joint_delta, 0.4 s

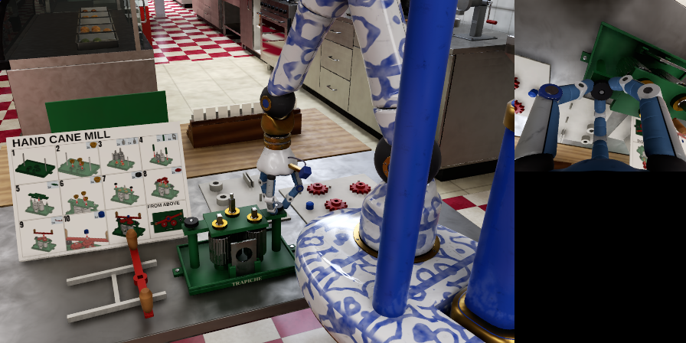R joints -20 14 -7 139 5 28 -56, 343 76 137, -1 1 -100, 42 91 0, 23, tips 0 -18 145, 19 10 146, -17 9 145. Torso joints 582. Base. Camera -417 630 689, 75 -49 -44, -55 -83 -1

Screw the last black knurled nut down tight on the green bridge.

R372497363514573489971485t500520489i470484481m525485482 B500500500
